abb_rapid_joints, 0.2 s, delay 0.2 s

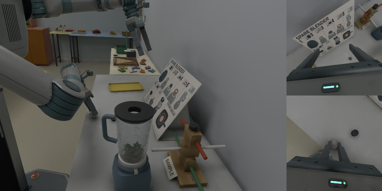R joints 56 -8 -107 106 -147 81 71, 337 237 37, 24 31 -92, 78 -63 0, 29. L joints 103 69 -96 124 -101 75 47, 583 362 361, 42 -7 -91, -15 -99 0, 128. Torso joints 787. Base. Camera 709 -596 550, -12 90 -42, 99 15 6
T_ROB_R: MoveAbsJ [56.3,-7.9,-107.4,106.2,-147.1,80.8,70.6], vmax, fine, tool0;
T_ROB_R: g_MoveTo 28.7;
T_ROB_L: MoveAbsJ [102.7,69.5,-95.8,123.7,-101.3,75.0,47.4], vmax, fine, tool0;
T_ROB_L: g_MoveTo 127.8;
Set_torso [786.9];
Set_base [0.0,0.0,0.0];

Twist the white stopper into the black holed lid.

T_ROB_R: MoveAbsJ [63.1,-1.6,-100.9,116.6,-140.0,85.1,69.2], vmax, fine, tool0;
T_ROB_R: g_MoveTo 20.9;
T_ROB_L: MoveAbsJ [102.7,69.4,-95.8,123.7,-101.3,75.0,47.4], vmax, fine, tool0;
Set_base [-0.1,0.0,0.0];
